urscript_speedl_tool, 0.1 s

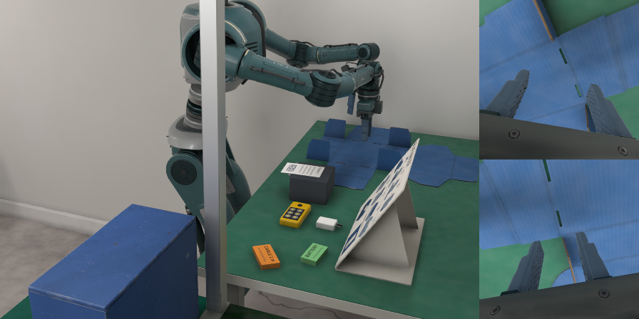R 408 641 1736, 3 100 -4, 39 3 92, 40. L 428 631 1965, -8 100 -3, 86 8 50, 70. Base. Camera 753, 0 39 92, 100 0 0

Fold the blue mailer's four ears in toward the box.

speedl(in_tool([-0.206, 0.008, 0.039, 0.15, -0.07, 0.00]), a=5) # right
rq_move(162) # right
speedl(in_tool([-0.044, 0.049, -0.035, 0.04, 0.10, 1.03]), a=5) # left
rq_move(92) # left
set_base([0.000, 0.000, 0.00])
